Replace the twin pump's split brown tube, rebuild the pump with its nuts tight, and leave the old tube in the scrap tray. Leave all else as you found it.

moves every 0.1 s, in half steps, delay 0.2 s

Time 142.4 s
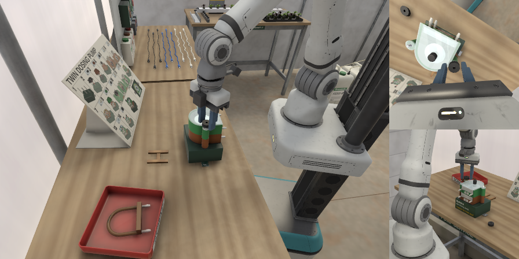C540 R513607381500600500565500424035e582500418

R500500500500382500500
R500500500500382500500
R500500500502382499500
R500500500502382499500
R500500500501382497500
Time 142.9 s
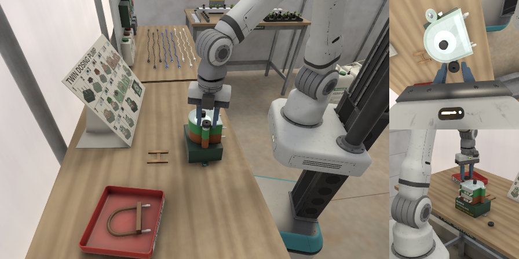C540 R513607381500600500600500496035e583500419

R500498500499382498500
R500498500500380500500
R500500500500380500500
R500500500502382499500
R500500500502382499500
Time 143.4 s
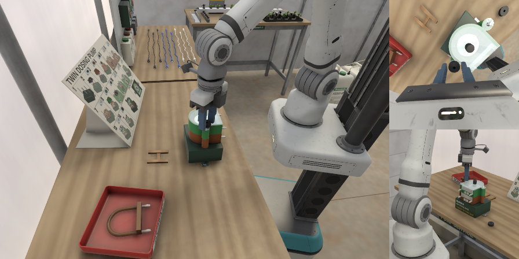C540 R513607381500600500553500585035e583500419

R500500500502382499500
R501500502499382498500
R500500500499382498500
R500500500500380500500
R500500500502380499500
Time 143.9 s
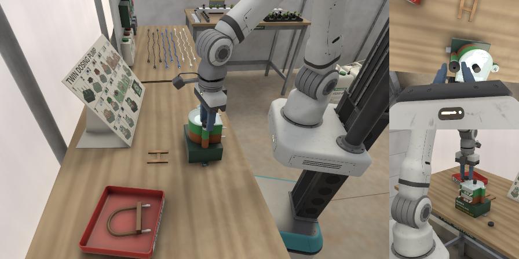C540 R513607381500600500454500589035e582500418

R500500500502382499500
R500500500500382500500
R500498500500382500500
R501498502500382500500
R500500500502382499500
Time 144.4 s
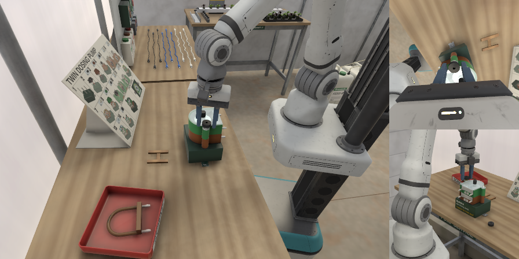C540 R513607381500600500400500504035e582500418

R500500500502382499500
R502500499500380500500
R500500500500380500500
R500500500500406500500
R500498500500452500500
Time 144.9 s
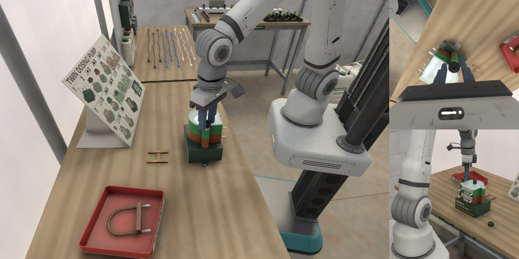C540 R513607381500600500447500415035e582500418

hold
hold
R500500500
hold
hold
R500502500
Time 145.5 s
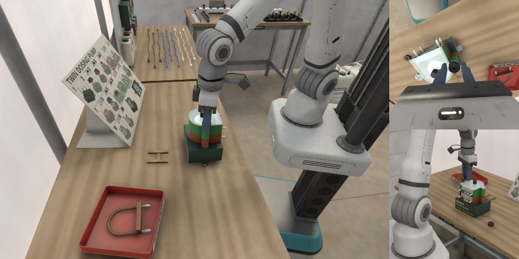C540 R513607381500600500486500401035e583500419

hold
hold
hold
R500500500500500500482
hold
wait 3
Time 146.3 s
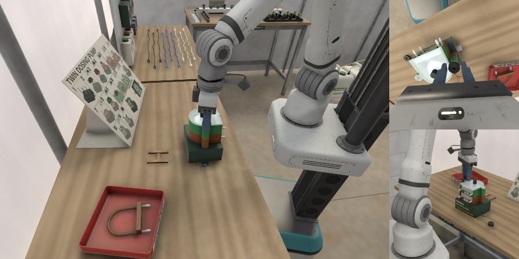C540 R513608381500600500486500401032e582500418

hold
R500500500500524500500
R500500500500568500500
R500500500500604500500
R500500500500616500500
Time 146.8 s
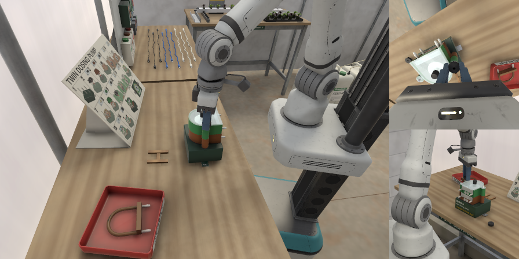C540 R513608381500600500481500402025e582500418

R500500500498618501500
R500500500498618501500
R500500500498620501500
R500500500498620501500
R500500500499618503500
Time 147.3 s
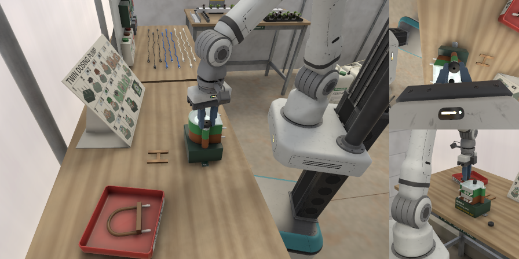C540 R513608381500600500408500461025e582501418

R500500500499618503500
R500500500499618503500
R500500500499620503500
R502500499499620503500
R502500499502618504500
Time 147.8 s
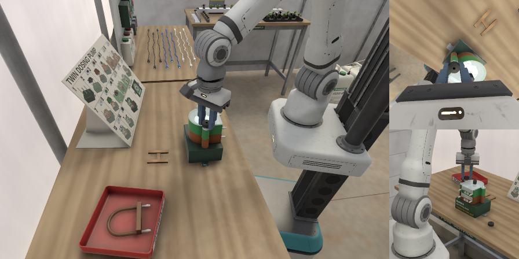C540 R513608381501600500427501568025e582501418

R502500499501618502500
R502500499501618502500
R502498499501618502500
R502500499501618502500
R502500499501620502500
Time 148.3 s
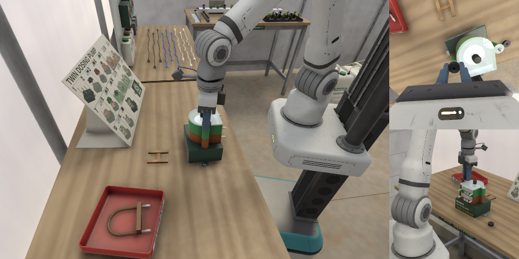C540 R513608381501600500523500597025e582501418

R502500499501620502500
R502500499501618502500
R502500499501618502500
R502498499501618502500
R502500499499618503500
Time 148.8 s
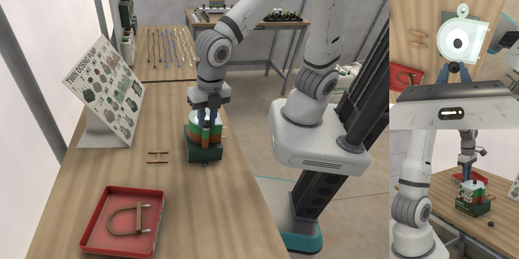C540 R513608381500600500596500529025e582501418

R502500499499618503500
R502500499499618503500
R502500499499594503500
R500498500501550502500
hold
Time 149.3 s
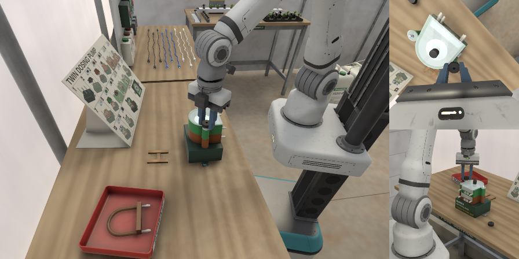C540 R513608381501600500574500433025e582501418

hold
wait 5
R502496499501500502510
hold
hold
hold
